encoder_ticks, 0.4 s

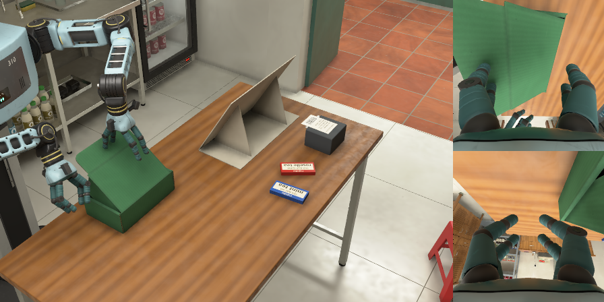R joints 94 45 -113 129 44 -86 15, 456 -175 930, 55 -22 -81, 24 97 -10, 31, tips 19 -24 131, 19 24 131, -19 24 131, -19 -25 131. L joints 98 23 -98 90 -85 83 59, 491 46 991, 4 -1 -100, 99 -13 4, 112, tips 19 66 131, 19 -66 131, -19 -66 131, -19 66 131. Torso joints 715. Base. Camera 1302 -1032 1984, -32 73 -61, 92 39 0
3115,2559,759,3519,2552,1074,2215,31,19,-24,131,19,24,131,-19,24,131,-19,-25,131,3164,2305,928,3072,1083,2995,2725,112,19,66,131,19,-66,131,-19,-66,131,-19,66,131,715,0,0,2048

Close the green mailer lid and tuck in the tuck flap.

3113,2581,846,3278,2861,1251,1882,32,19,-24,131,19,25,131,-19,25,131,-19,-25,131,3120,2361,863,3242,936,2890,2864,112,19,66,131,19,-67,130,-19,-66,131,-19,66,131,715,0,0,2048
